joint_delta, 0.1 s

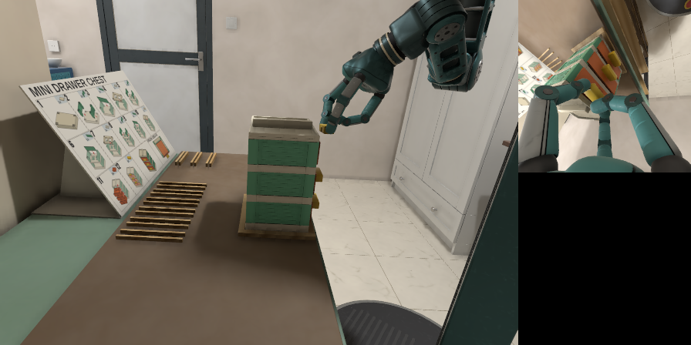R joints -87 -20 137 -52 -102 -79, 208 228 208, 24 40 -88, -92 40 -7, 35, tips 0 -34 152, -12 -7 130, -27 16 155. Torso joints 787. Base. Camera -42 783 345, 57 -73 -38, -77 -63 5

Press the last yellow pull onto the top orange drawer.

R502506473530521556485t500506499i500500500m509495497 B500500500
